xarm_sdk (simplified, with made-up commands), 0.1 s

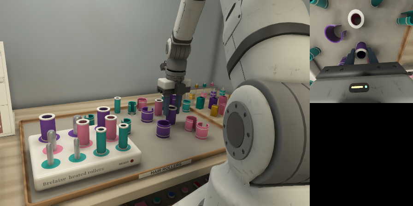R 516 -301 56, 1 0 -100, -19 -98 0, 37. Camera -19 276 376, 69 -63 -35, -66 -75 7
arm.set_servo_cartesian([515.8, -300.6, 56.0, 180.0, -0.5, -11.1])
arm.set_gripper_position(287)

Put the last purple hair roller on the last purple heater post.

arm.set_servo_cartesian([516.0, -300.6, 59.7, 180.0, -0.5, -11.1])
arm.set_gripper_position(233)
